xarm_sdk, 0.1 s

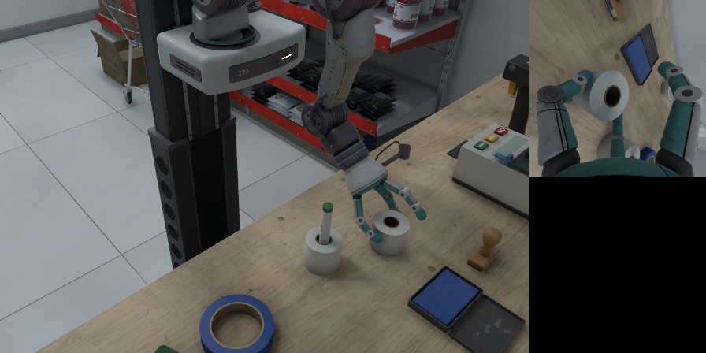R 509 21 62, 77 3 -63, 36 -85 39, 80, tips 0 -41 123, 51 30 123, -34 20 126. Camera 804 -549 627, -59 53 -61, 66 75 0
arm.set_servo_cartesian([508.7, 21.3, 61.8, 148.1, -41.9, 45.5])
arm.set_gripper_position(570)
arm.move_thumb(0.0, -40.9, 122.6)
arm.move_index(51.5, 29.7, 123.3)
arm.move_middle(-34.4, 19.9, 125.5)

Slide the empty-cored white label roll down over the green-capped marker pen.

arm.set_servo_cartesian([508.4, 20.9, 67.1, 147.9, -41.8, 45.4])
arm.set_gripper_position(465)
arm.move_thumb(0.0, -18.5, 117.7)
arm.move_index(51.8, 29.7, 123.2)
arm.move_middle(-10.2, 5.9, 118.6)
